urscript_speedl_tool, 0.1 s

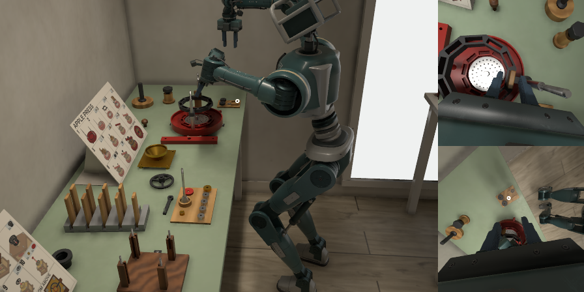R 32 641 2068, 0 100 1, 91 0 -42, 44. L -131 833 1939, -47 88 6, 12 -1 99, 34. Base. Camera 973, -2 51 86, 100 4 0

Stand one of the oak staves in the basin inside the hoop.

speedl(in_tool([0.000, 0.000, 0.000, 0.00, 0.00, 0.00]), a=5) # right
rq_move(153) # right
speedl(in_tool([0.034, 0.000, -0.069, 0.00, 0.00, 0.00]), a=5) # left
rq_move(176) # left
set_base([0.000, 0.000, 0.00])
